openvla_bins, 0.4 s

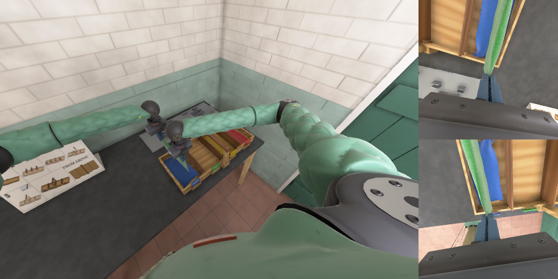R -139 102 738, -1 66 75, 71 -53 47, 3. L -288 -8 836, -1 67 75, -71 52 -47, 3. Base. Head -20 48. Camera 863, 0 -66 -75

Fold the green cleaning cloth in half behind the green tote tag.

127 128 128 128 128 128 10 127 128 128 128 128 128 13 128 125 111 128 128
